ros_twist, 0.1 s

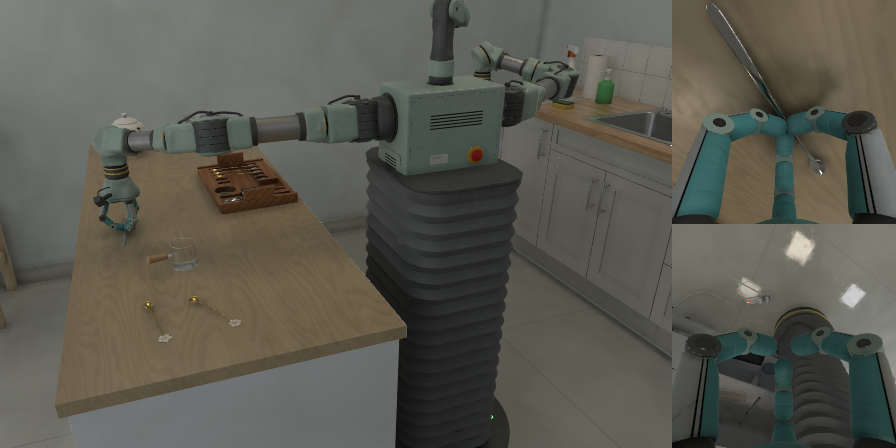R 450 -406 1085, -1 -1 -100, -100 0 1, 17, tips 0 -16 133, 14 8 133, -15 8 132. L 209 816 974, 0 0 -100, 5 100 0, 1, tips 0 11 132, 5 -3 132, -7 -4 132. Base. Camera -1277 743 1598, 86 -30 -41, -33 -94 -1

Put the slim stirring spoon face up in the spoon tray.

right_twist: {linear: {x: 0.000, y: 0.000, z: 0.000}, angular: {x: 0.00, y: 0.00, z: 0.00}}
right_gripper: {position: 0.017}
right_thumb: {thumb_x: 0.000, thumb_y: 0.000, thumb_z: 0.000}
right_index: {index_x: 0.000, index_y: 0.000, index_z: 0.000}
right_middle: {middle_x: 0.000, middle_y: 0.000, middle_z: 0.000}
left_twist: {linear: {x: -0.003, y: 0.001, z: 0.100}, angular: {x: 0.00, y: 0.00, z: 0.00}}
left_gripper: {position: 0.000}
left_thumb: {thumb_x: 0.000, thumb_y: 0.000, thumb_z: 0.000}
left_index: {index_x: 0.000, index_y: 0.000, index_z: 0.000}
left_middle: {middle_x: 0.000, middle_y: 0.000, middle_z: 0.000}
cmd_vel: {linear: {x: 0.000, y: 0.000}, angular: {z: 0.00}}
